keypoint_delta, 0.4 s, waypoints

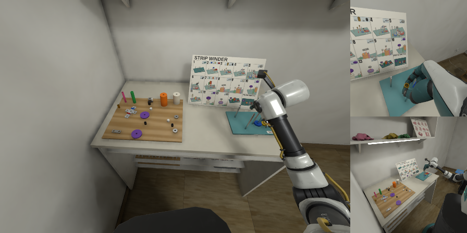R 369 424 477, -27 91 31, 76 0 65, 1, tips 15 36 124, 16 59 125, 7 45 64, -10 42 57, -22 41 52. Base. Head -8 43. Camera 598, 0 72 69, 100 0 0

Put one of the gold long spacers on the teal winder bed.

R498500501504500503497500497t502509497i501493498m500499501r500499501l501499501 B499497487
